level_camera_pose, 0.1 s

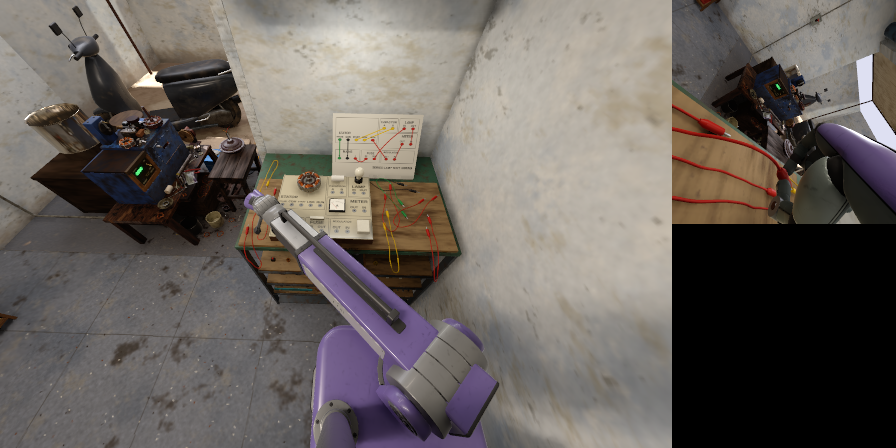R -310 722 591, 7 88 47, -89 -16 43, 0, tips 18 37 103, 19 59 104, 7 32 69, -8 28 64, -17 31 56. Base. Head 2 55. Camera 1666, 0 82 58, 100 0 0
R422680398507588547411484543000t500500500i500500500m500500500r500500500l500500500 B500500500 E500500

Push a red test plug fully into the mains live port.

R432678395501596526419486556000t501509495i502490494r500501498l501500501
